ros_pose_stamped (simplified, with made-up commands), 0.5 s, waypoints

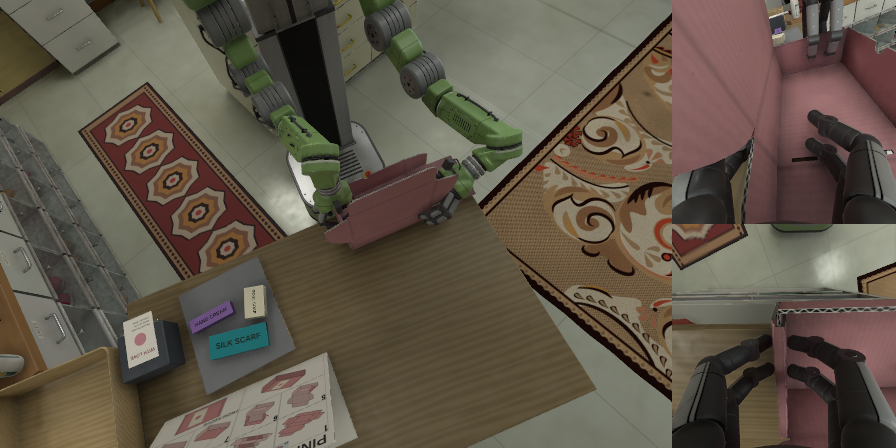R 584 -122 914, 9 0 -100, -1 100 0, 14, tips 19 -19 144, 18 11 139, -18 10 139, -18 -19 143. L 658 81 918, 12 -91 -41, -96 -1 -27, 50, tips 18 34 147, 18 -32 147, -18 -34 147, -18 34 146. Base. Camera 966 -162 1771, -39 3 -92, 37 92 -13
right_pose: {position: {x: 0.5838, y: -0.1222, z: 0.9143}, orientation: {x: -0.005, y: 0.999, z: -0.001, w: 0.043}}
right_gripper: {position: 0.0144}
right_thumb: {thumb_x: 0.0187, thumb_y: -0.0193, thumb_z: 0.1438}
right_index: {index_x: 0.0184, index_y: 0.0111, index_z: 0.1392}
right_middle: {middle_x: -0.0184, middle_y: 0.0105, middle_z: 0.1389}
right_ring: {ring_x: -0.0184, ring_y: -0.0193, ring_z: 0.1435}
left_pose: {position: {x: 0.6578, y: 0.0806, z: 0.9180}, orientation: {x: 0.541, y: -0.641, z: 0.460, w: 0.293}}
left_gripper: {position: 0.0496}
left_thumb: {thumb_x: 0.0184, thumb_y: 0.0336, thumb_z: 0.1466}
left_index: {index_x: 0.0184, index_y: -0.0320, index_z: 0.1467}
left_middle: {middle_x: -0.0184, middle_y: -0.0340, middle_z: 0.1467}
left_ring: {ring_x: -0.0184, ring_y: 0.0344, ring_z: 0.1459}
base: {forward: 0.0000, left: 0.0000, turn_left: 0.000}

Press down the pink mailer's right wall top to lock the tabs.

right_pose: {position: {x: 0.5966, y: -0.1102, z: 0.9715}, orientation: {x: -0.005, y: 1.000, z: -0.001, w: 0.016}}
right_gripper: {position: 0.0300}
right_thumb: {thumb_x: 0.0187, thumb_y: -0.0248, thumb_z: 0.1459}
right_index: {index_x: 0.0184, index_y: 0.0231, index_z: 0.1452}
right_middle: {middle_x: -0.0184, middle_y: 0.0232, middle_z: 0.1448}
right_ring: {ring_x: -0.0184, ring_y: -0.0250, ring_z: 0.1456}
left_pose: {position: {x: 0.6541, y: 0.0807, z: 0.8940}, orientation: {x: 0.540, y: -0.648, z: 0.454, w: 0.287}}
left_gripper: {position: 0.0498}
left_thumb: {thumb_x: 0.0183, thumb_y: 0.0330, thumb_z: 0.1466}
left_index: {index_x: 0.0184, index_y: -0.0321, index_z: 0.1457}
left_middle: {middle_x: -0.0184, middle_y: -0.0336, middle_z: 0.1468}
left_ring: {ring_x: -0.0184, ring_y: 0.0669, ring_z: 0.1449}
